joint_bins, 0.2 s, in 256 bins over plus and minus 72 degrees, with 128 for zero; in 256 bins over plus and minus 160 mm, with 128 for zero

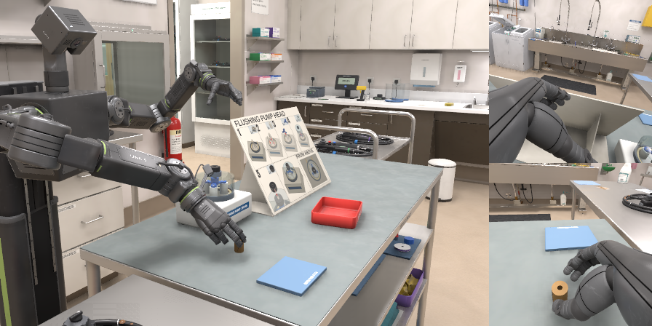R joints 98 43 -118 102 35 -56 144, 635 -182 937, 43 42 -80, 69 -72 0, 35, tips 12 16 104, 20 63 105, 5 63 106, -8 34 55, -18 33 50. L joints 8 75 28 122 95 -62 59, 456 301 1199, 26 -75 -61, -96 -23 -14, 81, tips 13 10 103, 18 -89 104, 3 -89 105, -11 -90 102, -24 -88 86. Torso joints 702. Base. Camera 898 -1101 1345, -25 94 -24, 97 26 1

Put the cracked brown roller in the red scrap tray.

126 127 129 126 126 129 129 72 128 134 128 128 121 128 128 121 128 128 128 128 128 128 128 128 128 128 128 128 128 128 255 128 128 128 128 128 128 128 128 128 128 128 128 128 128 128 128 128 128 128
